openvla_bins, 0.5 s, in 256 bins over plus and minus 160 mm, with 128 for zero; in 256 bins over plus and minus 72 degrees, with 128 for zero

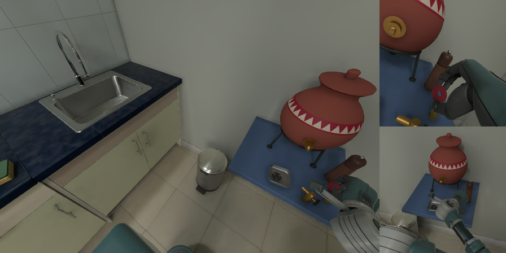R 483 203 489, 29 29 91, 75 -66 -3, 28, tips 15 23 124, 24 67 126, 6 67 125, -10 42 56, -22 41 51. Base. Camera 597, 0 -70 -71

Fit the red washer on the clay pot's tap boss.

95 107 117 158 142 116 37 128 128 128 128 128 128 128 128 128 128 128 128 128 128 128 128 128 128
